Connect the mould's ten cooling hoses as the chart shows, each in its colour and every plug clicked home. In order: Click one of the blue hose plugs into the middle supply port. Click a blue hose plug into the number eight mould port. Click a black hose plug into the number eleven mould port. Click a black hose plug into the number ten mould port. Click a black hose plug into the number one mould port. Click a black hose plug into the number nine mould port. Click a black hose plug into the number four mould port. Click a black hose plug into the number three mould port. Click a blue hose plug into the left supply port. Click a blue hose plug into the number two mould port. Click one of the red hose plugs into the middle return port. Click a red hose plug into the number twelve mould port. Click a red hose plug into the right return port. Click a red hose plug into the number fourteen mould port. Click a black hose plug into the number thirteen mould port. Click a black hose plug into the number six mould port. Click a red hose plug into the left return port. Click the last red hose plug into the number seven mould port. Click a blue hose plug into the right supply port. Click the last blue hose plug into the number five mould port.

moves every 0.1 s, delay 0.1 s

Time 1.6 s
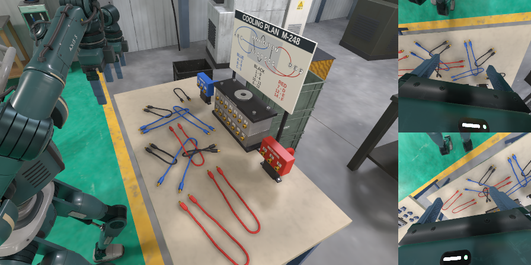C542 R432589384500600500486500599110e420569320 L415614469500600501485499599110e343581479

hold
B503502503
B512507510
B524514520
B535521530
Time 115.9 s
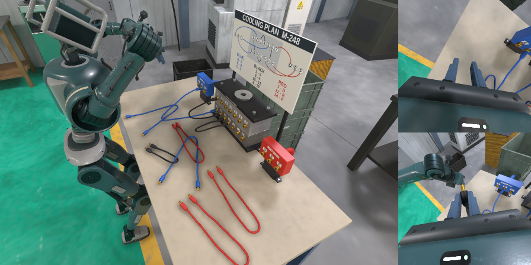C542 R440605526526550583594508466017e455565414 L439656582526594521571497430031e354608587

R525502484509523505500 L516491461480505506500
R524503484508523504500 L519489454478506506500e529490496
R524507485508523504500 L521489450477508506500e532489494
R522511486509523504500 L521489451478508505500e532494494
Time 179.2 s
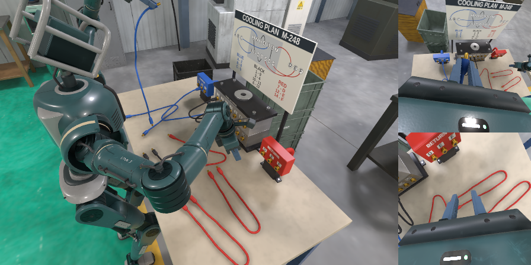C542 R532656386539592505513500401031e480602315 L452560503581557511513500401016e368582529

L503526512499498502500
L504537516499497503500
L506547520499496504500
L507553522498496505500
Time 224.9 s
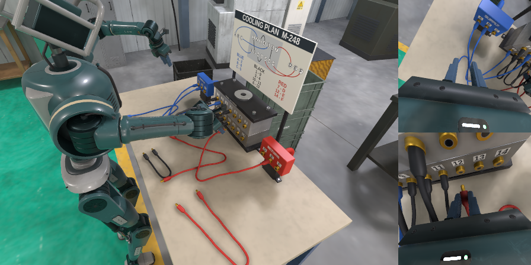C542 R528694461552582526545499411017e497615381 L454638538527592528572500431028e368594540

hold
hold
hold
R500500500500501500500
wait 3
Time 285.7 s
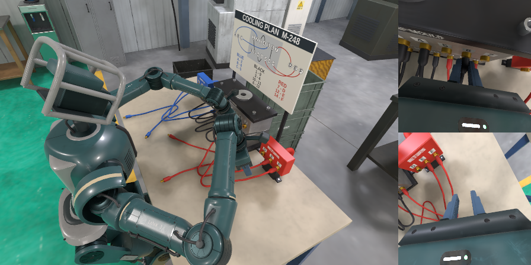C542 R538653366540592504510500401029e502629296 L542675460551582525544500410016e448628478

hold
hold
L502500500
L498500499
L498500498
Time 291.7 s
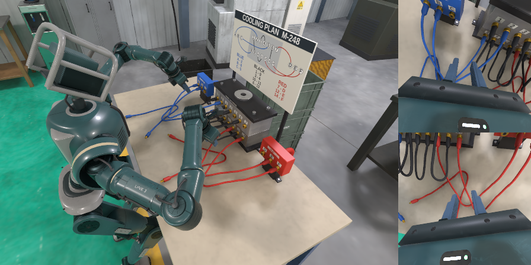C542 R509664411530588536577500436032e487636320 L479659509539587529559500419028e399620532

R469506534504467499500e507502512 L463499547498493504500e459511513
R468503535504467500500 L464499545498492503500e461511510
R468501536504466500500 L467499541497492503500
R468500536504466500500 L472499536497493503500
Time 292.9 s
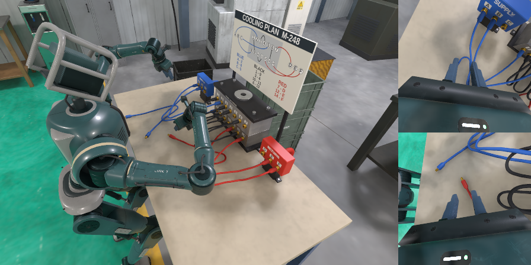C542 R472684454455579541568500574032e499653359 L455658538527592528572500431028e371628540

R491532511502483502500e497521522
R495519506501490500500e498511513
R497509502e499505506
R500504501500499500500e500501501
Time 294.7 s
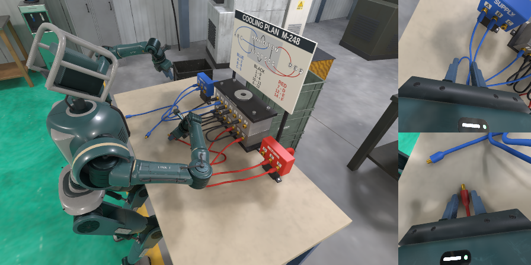C542 R462706463447578533554500584032e497664371 L455658538527592528572500431028e371628540

hold
R501500500500500499469
hold
R500500500500500500500
hold
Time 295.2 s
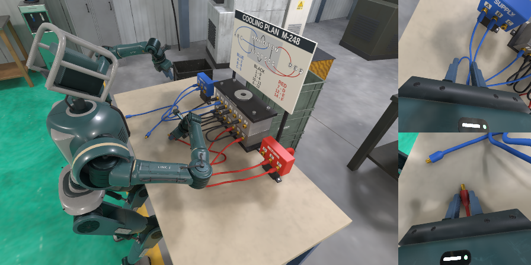C542 R462706463448578533554500584018e497664371 L455658538527592528572500431028e371628540

hold
hold
R498496501
R495493502
R488488506
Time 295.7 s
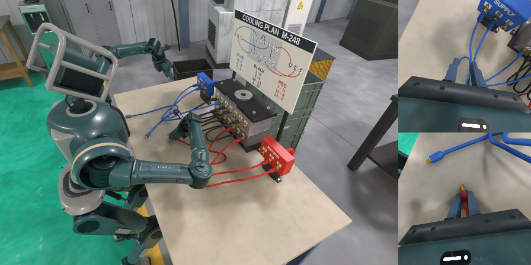C542 R462705463447578534554500584017e497664371 L455658538527592528572500431028e371628540

R481486509
R473485513
R469487515
R466489516
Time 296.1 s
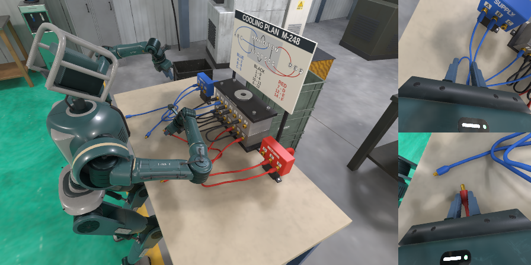C542 R452699468447578533553500584017e496661378 L455658538527592528572500431028e371628540

R466488515
R471479513501501500500
R478470510501503500500
R487457505500504501500
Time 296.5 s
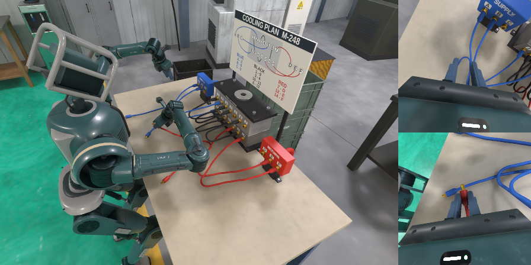C542 R440692474448578535554499584017e495656387 L455658538527592528572500431028e371628540

R494447502500505501500
R499439500501506501500
R500436499501506501500
R502435498500506501500
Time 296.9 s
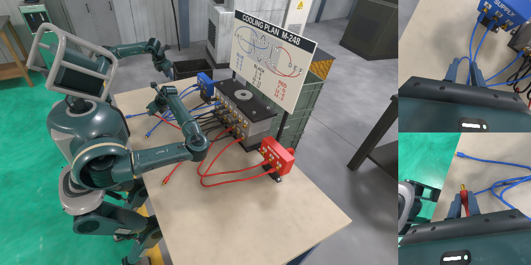C542 R437672475449577539560499580017e495647388 L455658538527592528572500431028e371628540

R502436498500506501500
R502436498501506501500
R502436498502507501500
R502435498502508502500
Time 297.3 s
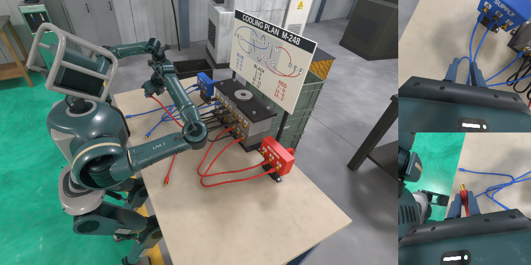C542 R438641474452576545568500573017e493628388 L455658538527592528572500431028e371628540

R502435498503508503500
R502435498504508504500e489465495
R502437498504508504500
R503441497504510503500
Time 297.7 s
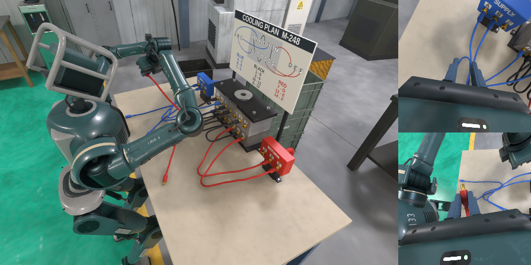C542 R439612473455571554576500564017e488613386 L455658538527592528572500431028e371628540

R504449496504512503500
R507460494504515502500
R509472493503519502500
R509484492502522501500
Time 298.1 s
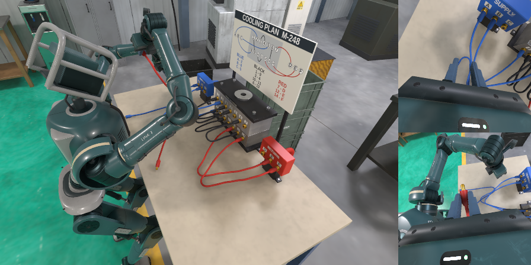C542 R440594471462566564586500551017e484605383 L455658538527592528572500431028e371628540

R510493491501523500500
R511498490500524499500
R512499490499524499500
R512500490500524500500
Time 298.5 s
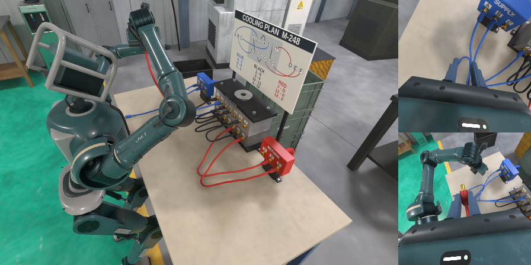C542 R445589467485565575598500520016e482597373 L455658538527592528572500431028e371628540

R511499490500524500500
R511496490501524500500
R510493491502524499500
R510484492503524498500
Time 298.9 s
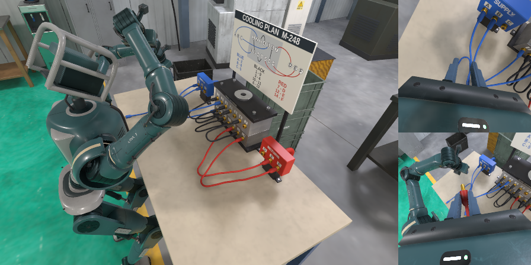C542 R449589463511564576599500485016e476590366 L455658538527592528572500431028e371628540

R509473493503524498500
R508464494503524498500
R509459493503523498500
R513463489503520498500
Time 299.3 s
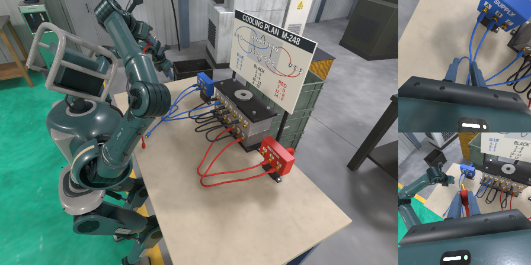C542 R454576459542559568585499448016e460578366 L455658538527592528572500431028e371628540

R519469484502516499500
R530478476501511499500
R538485469500506500500
R544491464
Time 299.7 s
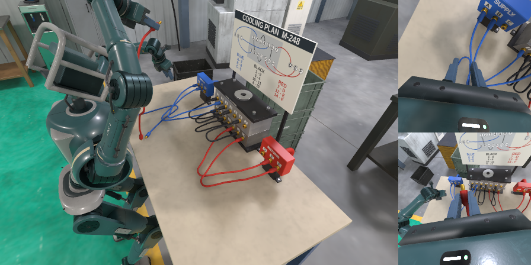C542 R461565453556557560573500432016e456576364 L455658538527592528572500431028e371628540

R546493462
R547495461e517514469
R545498463
R541507467499501501500
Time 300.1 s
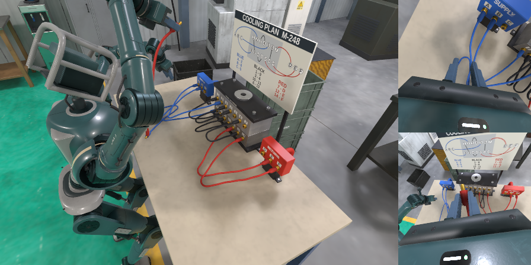C542 R481561436557557559572500430016e464581352 L455658538527592528572500431028e371628540

R538520472498502502500
R532535478498503502500
R527547483497504503500
R524554486497505504500
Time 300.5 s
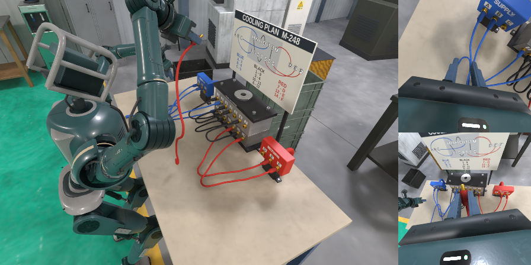C542 R498572423557560556570500428016e474593338 L455658538527592528572500431028e371628540

R523558487497505505500
R522559488497505505500e511527477
R523558487497505504500e508525479
R522558487496505504500e508526481
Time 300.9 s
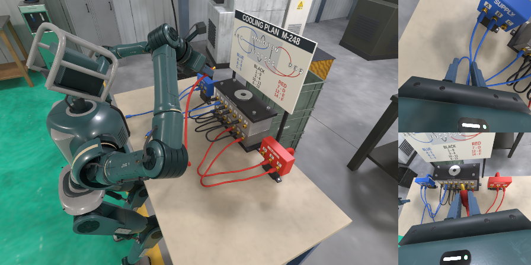C542 R507594418558565550565501424016e478602331 L455658538527592528572500431028e371628540

R523558487496505505500e507526483
R523558488497505505500
R522558488497505504500
R522558487497505504500
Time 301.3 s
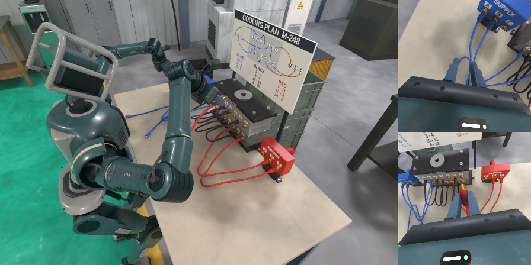C542 R517619413557571542559501419016e481613323 L455658538527592528572500431028e371628540

R522557488497504504500
R523559488497505504500e502521490
R523558487497505504500e501518492
R522558487497505504500e501518493
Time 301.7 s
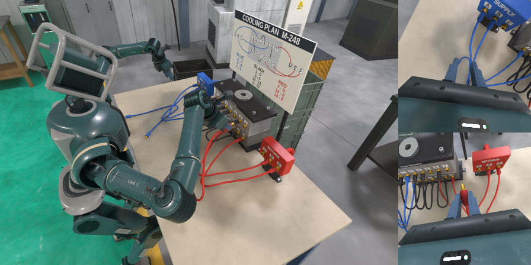C542 R528647407555576534552501415016e483625317 L455658538527592528572500431028e371628540

R522557488497505504500
R523554490497504504500
R523548492497504503500
R523537497498503502500
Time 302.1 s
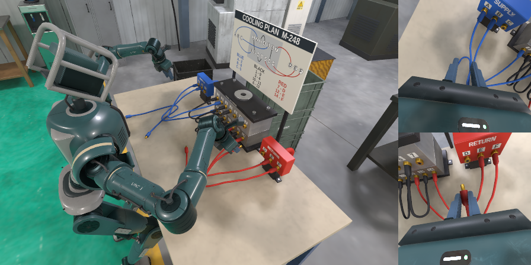C542 R536669403552580528547500412016e484631317 L455658538527592528572500431028e371628540

R524527503499502502500
R524517508
R524511511e510499517
R522507511e509498517
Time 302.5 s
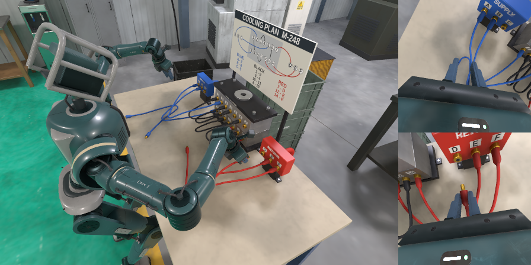C542 R548682404551583525544500410016e489634324 L455658538527592528572500431028e371628540

R519505510e508499516
R513504507
R509502505
hold
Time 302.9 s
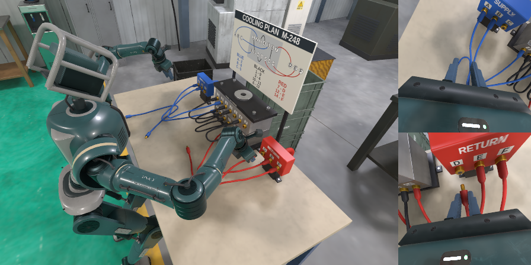C542 R555684407551583525544500410016e491634329 L455658538527592528572500431028e371628540

hold
hold
hold
hold
R503500501
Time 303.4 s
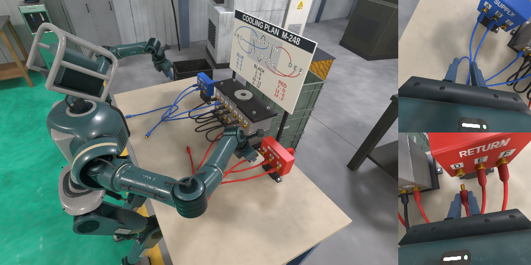C542 R556684408551582525544500410016e492634329 L455658538527592528572500431028e371628540

R506500503
R508500505
R509500505
R509500505
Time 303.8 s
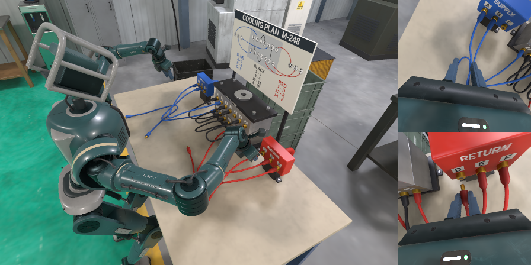C542 R558685409551582525544500410016e492634331 L455658538527592528572500431028e371628540

R508500505
R508500504
R508500504
R509500505
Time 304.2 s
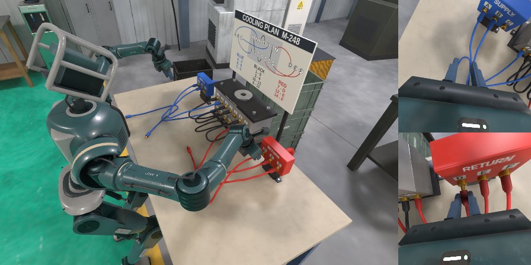C542 R562685411551583525544500410016e494635335 L455658538527592528572500431028e371628540

R510500505
R509500505
R509500505
hold
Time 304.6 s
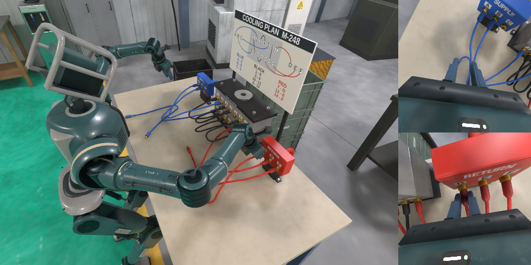C542 R564685412550583524544500410016e495635337 L455658538527592528572500431028e371628540

R506500503501500498500
hold
hold
R502500501
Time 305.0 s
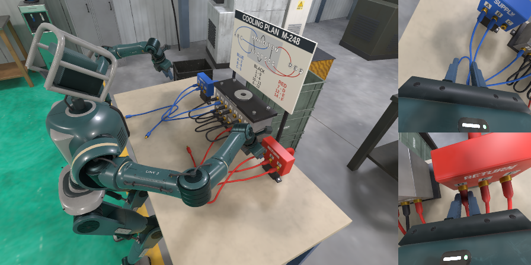C542 R564685412550583524543500410016e495635337 L455658538527592528572500431028e371628540

R498500499
hold
hold
hold
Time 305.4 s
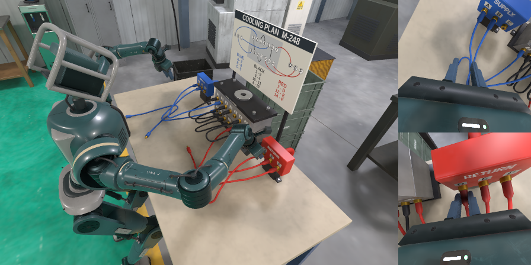C542 R564685412551582525544500410016e495635336 L455658538527592528572500431028e371628540

hold
R498500500500500500514
R497500499500500500512
hold
R500500499
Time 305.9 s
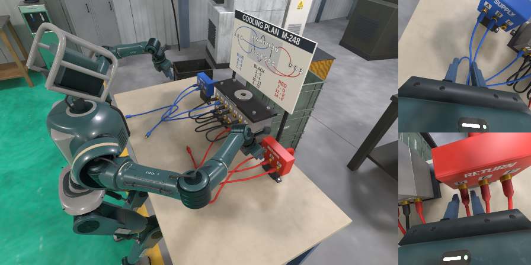C542 R563685411552582525544500410029e494635336 L455658538527592528572500431028e371628540

R500498499
R497495499
R493489497
R489483494
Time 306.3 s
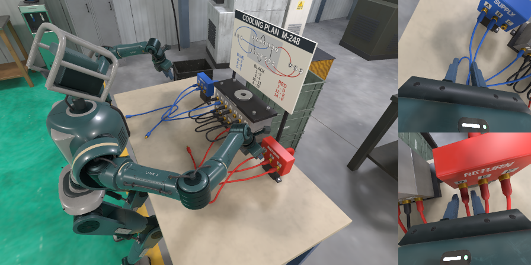C542 R562683411551582525544500410028e494635335 L455658538527592528572500431028e371628540

R484476492
R479473490
R475473489500497501500e489489481
R471478491500493501500
